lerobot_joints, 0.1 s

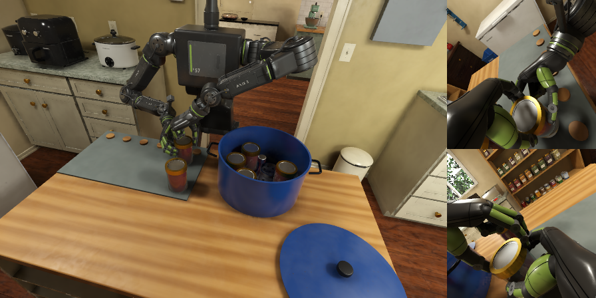R joints 6 40 -54 127 -32 -41 142, 395 -25 76, 39 87 -30, 91 -42 -1, 61, tips 15 9 124, 24 85 126, 6 85 126, -10 43 56, -22 42 51. L joints 107 26 -121 111 93 -26 3, 401 -17 110, 2 1 -100, -20 98 0, 64, tips 15 -7 124, 23 -86 125, 6 -85 125, -10 -43 56, -22 -42 51. Torso joints 465. Base. Camera 1049 237 596, -79 -12 -60, -18 98 5
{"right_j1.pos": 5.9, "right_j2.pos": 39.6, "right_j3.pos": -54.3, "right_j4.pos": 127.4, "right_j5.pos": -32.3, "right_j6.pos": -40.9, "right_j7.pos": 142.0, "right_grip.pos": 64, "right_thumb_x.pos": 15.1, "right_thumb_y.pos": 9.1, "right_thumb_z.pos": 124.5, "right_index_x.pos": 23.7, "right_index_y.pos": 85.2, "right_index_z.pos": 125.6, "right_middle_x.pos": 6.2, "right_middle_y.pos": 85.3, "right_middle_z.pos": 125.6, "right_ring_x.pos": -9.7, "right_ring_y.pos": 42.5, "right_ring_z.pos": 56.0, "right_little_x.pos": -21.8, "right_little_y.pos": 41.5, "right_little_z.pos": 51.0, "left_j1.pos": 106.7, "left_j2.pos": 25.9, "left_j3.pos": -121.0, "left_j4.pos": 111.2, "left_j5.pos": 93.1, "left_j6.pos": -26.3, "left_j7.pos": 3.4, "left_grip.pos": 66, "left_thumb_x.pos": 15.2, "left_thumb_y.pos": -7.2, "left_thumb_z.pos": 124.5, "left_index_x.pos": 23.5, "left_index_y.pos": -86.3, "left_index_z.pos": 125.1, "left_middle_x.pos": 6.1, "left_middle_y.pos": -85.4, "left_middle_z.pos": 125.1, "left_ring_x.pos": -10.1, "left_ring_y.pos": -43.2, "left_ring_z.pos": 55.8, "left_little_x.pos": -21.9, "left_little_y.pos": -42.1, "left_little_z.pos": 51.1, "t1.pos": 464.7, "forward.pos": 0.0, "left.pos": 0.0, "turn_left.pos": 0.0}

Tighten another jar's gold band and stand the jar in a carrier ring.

{"right_j1.pos": 8.9, "right_j2.pos": 42.8, "right_j3.pos": -55.1, "right_j4.pos": 125.7, "right_j5.pos": -28.8, "right_j6.pos": -34.3, "right_j7.pos": 142.2, "right_grip.pos": 48, "right_thumb_x.pos": 16.1, "right_thumb_y.pos": 42.1, "right_thumb_z.pos": 118.5, "right_index_x.pos": 22.6, "right_index_y.pos": 69.8, "right_index_z.pos": 124.3, "right_middle_x.pos": 6.2, "right_middle_y.pos": 68.3, "right_middle_z.pos": 122.6, "right_ring_x.pos": -10.6, "right_ring_y.pos": 42.4, "right_ring_z.pos": 55.5, "right_little_x.pos": -21.4, "right_little_y.pos": 41.3, "right_little_z.pos": 51.3, "left_j1.pos": 94.7, "left_j2.pos": 28.2, "left_j3.pos": -107.1, "left_j4.pos": 104.3, "left_j5.pos": 106.3, "left_j6.pos": -40.7, "left_j7.pos": -27.0, "left_grip.pos": 50, "left_thumb_x.pos": 16.6, "left_thumb_y.pos": -39.5, "left_thumb_z.pos": 119.5, "left_index_x.pos": 21.9, "left_index_y.pos": -68.4, "left_index_z.pos": 123.4, "left_middle_x.pos": 6.3, "left_middle_y.pos": -71.4, "left_middle_z.pos": 123.0, "left_ring_x.pos": -10.0, "left_ring_y.pos": -42.8, "left_ring_z.pos": 55.8, "left_little_x.pos": -21.2, "left_little_y.pos": -41.2, "left_little_z.pos": 51.6, "t1.pos": 466.3, "forward.pos": 0.0, "left.pos": 0.0, "turn_left.pos": 0.0}
